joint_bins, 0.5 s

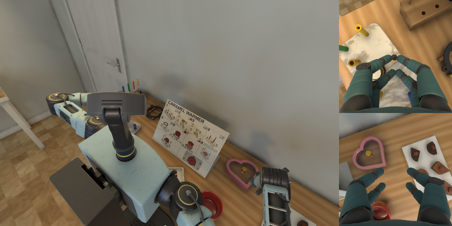R joints 83 114 -70 132 85 -79 132, 364 -460 201, 40 -16 -90, -38 -92 0, 46, tips 19 -31 131, 19 31 131, -19 32 131, -19 -31 131. L joints 66 102 -75 135 -118 84 7, 359 452 102, 21 38 -90, 86 -50 -1, 9, tips 18 10 131, 19 -15 131, -19 -7 131, -19 7 132. Torso joints 704. Base. Camera -108 -288 874, 59 43 -68, 61 -79 4

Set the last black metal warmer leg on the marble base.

128 128 128 128 128 128 128 107 128 128 128 128 128 128 128 128 128 128 128 128 128 128 128 128 128 128 128 56 128 135 128 128 124 128 128 118 128 128 138 128 128 128 128 128
